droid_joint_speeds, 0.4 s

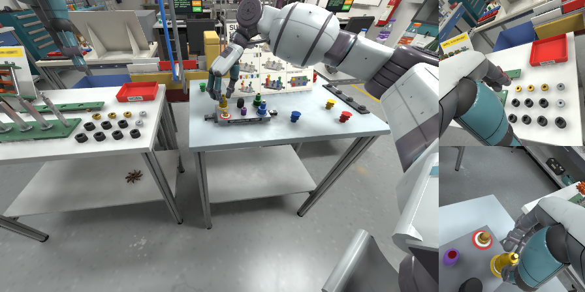R joints 118 73 -71 95 121 -84 -64, 676 -419 80, 2 -1 -100, 5 100 0, 21, tips 21 38 153, 34 79 154, 9 79 154. L joints 138 24 -74 99 68 -98 70, 768 -45 265, 0 0 -100, -100 0 0, 119, tips 22 14 152, 30 -130 154, 6 -130 154. Torso joints 286. Base. Camera 240 -51 377, 55 -44 -71, -62 -78 0

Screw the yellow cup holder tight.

[0.04, -0.27, -0.01, -0.26, 0.06, -0.68, -0.88, 0.82, 0.000, 0.000, 0.000, 0.000, 0.000, 0.000, 0.000, 0.000, 0.000, 0.00, 0.00, 0.00, 0.01, 0.00, 0.00, 0.01, 0.00, 0.000, 0.000, 0.000, 0.000, 0.000, 0.000, 0.000, 0.000, 0.000, 0.001, 0.000, 0.000, 0.000]
